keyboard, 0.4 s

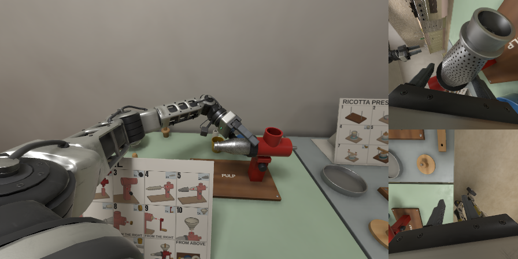R 464 257 64, 0 100 0, 18 0 -98, 41. L 182 332 398, 67 42 -62, 4 81 58, 87. Base. Head 41 34. Camera 499, 0 56 83, 100 0 0

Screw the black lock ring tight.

L> d1 i24 l1 x19
